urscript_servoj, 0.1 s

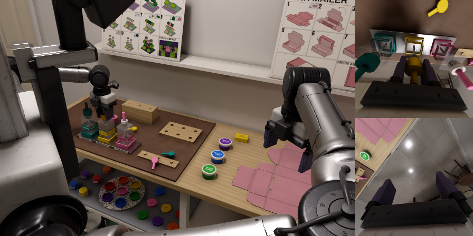R joints 108 36 -93 89 105 -98 54, 560 -187 327, 0 0 -100, 0 -100 0, 94. L joints 77 99 -84 120 88 -83 50, 326 520 141, 0 0 -100, 48 -88 0, 35. Torso joints 337. Base. Camera 70 -513 728, 44 74 -51, 87 -50 1
servoj([1.8911, 0.6250, -1.6195, 1.5509, 1.8282, -1.7143, 0.9381]) # right
rq_move(0) # right
servoj([1.3491, 1.7253, -1.4714, 2.0979, 1.5397, -1.4510, 0.8794]) # left
rq_move(160) # left
set_torso([0.337])
set_base([0.000, 0.000, 0.0000])

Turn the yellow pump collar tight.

servoj([1.8864, 0.6263, -1.6177, 1.5539, 1.8246, -1.7129, 0.9398]) # right
servoj([1.3621, 1.7244, -1.4922, 2.0979, 1.5337, -1.4452, 0.3832]) # left
rq_move(173) # left
set_torso([0.339])
set_base([0.000, 0.000, -0.0004])
